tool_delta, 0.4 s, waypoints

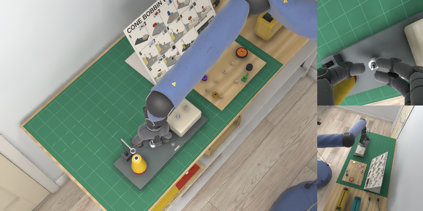R -113 1454 536, -14 99 1, 94 13 32, 18, tips 0 -21 159, 15 20 160, -15 20 160. Base. Camera 2366, -5 90 43, 100 6 0

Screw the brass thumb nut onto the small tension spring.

R516547442532515485513t500493500i500507500m500507500
